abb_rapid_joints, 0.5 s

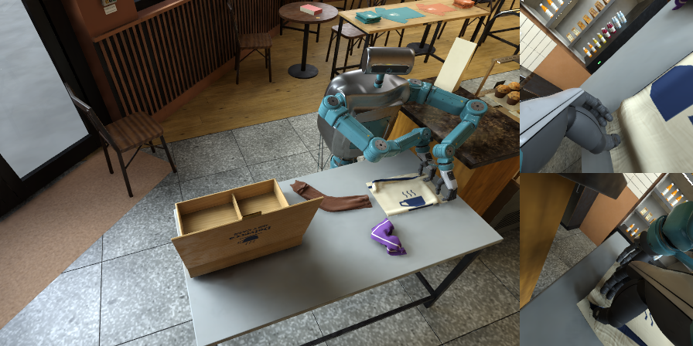R joints 84 -17 -94 85 35 -98 100, 436 167 17, 0 0 -100, 100 0 0, 27, tips 14 26 124, 21 68 125, 4 68 125. L joints 101 39 -107 108 43 -66 88, 574 159 16, 0 0 -100, -100 -5 0, 26, tips 15 -26 124, 21 -67 125, 5 -67 125. Torso joints 198. Base. Camera 1227 -977 1162, -67 22 -70, 32 95 -2
T_ROB_R: MoveAbsJ [83.6,-16.8,-93.7,84.9,34.9,-97.6,99.6], vmax, fine, tool0;
T_ROB_R: g_MoveTo 27.2;
T_ROB_R: Set_thumb [14.2,25.8,124.0];
T_ROB_R: Set_index [21.0,67.9,125.3];
T_ROB_R: Set_middle [3.8,68.1,124.9];
T_ROB_L: MoveAbsJ [100.9,38.9,-107.3,107.8,43.1,-66.2,87.6], vmax, fine, tool0;
T_ROB_L: g_MoveTo 25.8;
T_ROB_L: Set_thumb [15.3,-26.1,124.1];
T_ROB_L: Set_index [21.3,-66.6,124.8];
T_ROB_L: Set_middle [4.6,-67.3,124.7];
Set_torso [198.0];
Set_base [0.0,0.0,0.0];

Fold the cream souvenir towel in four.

T_ROB_R: MoveAbsJ [83.3,-16.9,-94.0,84.5,34.6,-97.2,99.7], vmax, fine, tool0;
T_ROB_R: g_MoveTo 19.3;
T_ROB_R: Set_thumb [14.8,29.8,123.9];
T_ROB_R: Set_index [21.0,64.0,125.2];
T_ROB_R: Set_middle [3.8,64.1,124.9];
T_ROB_L: MoveAbsJ [100.7,39.0,-107.3,107.6,43.0,-66.0,87.5], vmax, fine, tool0;
T_ROB_L: g_MoveTo 16.6;
T_ROB_L: Set_thumb [15.3,-30.0,124.1];
T_ROB_L: Set_index [21.3,-61.3,125.4];
T_ROB_L: Set_middle [3.8,-61.8,125.3];
